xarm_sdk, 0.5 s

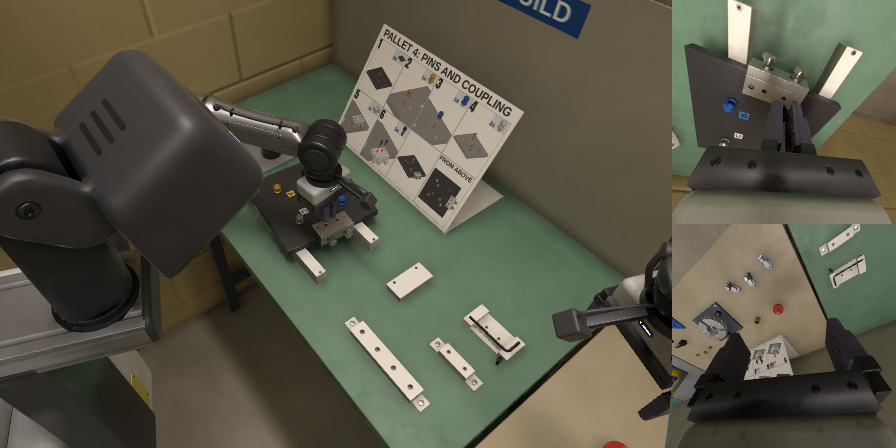R 624 -55 345, 0 0 -100, 0 100 0, 94. L 410 453 101, 0 1 -100, -88 -48 0, 9. Base. Camera 258 -191 847, 17 62 -77, 96 -27 0
right.set_servo_cartesian([623.7, -55.3, 345.0, 180.0, 0.0, 179.9])
right.set_gripper_position(850)
left.set_servo_cartesian([410.4, 452.7, 101.2, -179.7, 0.2, -61.6])
left.set_gripper_position(77)
base.move(0.0, 0.0, 0.0)

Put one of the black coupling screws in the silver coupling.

right.set_servo_cartesian([623.8, -55.3, 345.2, 180.0, 0.0, 179.9])
left.set_servo_cartesian([411.1, 452.0, 94.9, -179.9, 0.1, -61.7])
left.set_gripper_position(0)
base.move(0.0, -0.2, 0.0)
